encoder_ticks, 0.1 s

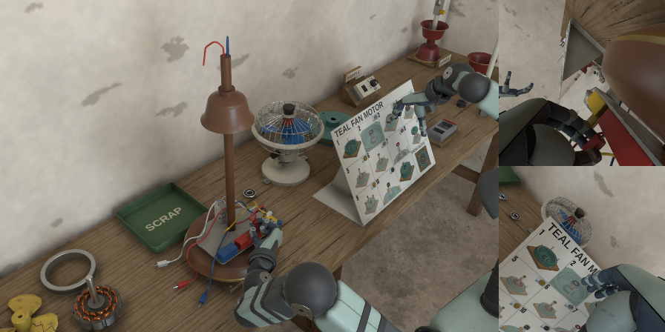R joints 170 18 31 75 59 -49 -41, 499 -242 313, 0 0 -100, 100 0 0, 81, tips 13 -10 103, 18 89 104, 3 90 105, -11 90 102. L joints 149 27 -18 114 -72 9 -151, 566 210 157, 99 -12 -2, 12 99 -2, 7, tips 12 -29 104, 21 -48 105, 5 -49 105, -9 -36 47. Torso joints 474. Camera -164 769 1060, 63 -47 -61, -60 -80 0
3981,2257,2399,2903,2720,1488,1579,81,13,-10,103,18,89,104,3,90,105,-11,90,102,3746,2350,1841,3345,1228,2151,331,7,12,-29,104,21,-48,105,5,-49,105,-9,-36,47,474

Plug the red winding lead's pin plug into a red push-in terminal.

3980,2256,2399,2901,2720,1487,1579,81,13,-10,103,18,89,104,3,90,105,-11,90,102,3735,2355,1842,3343,1227,2150,322,0,15,-46,98,19,-40,102,4,-41,101,-9,-36,47,474
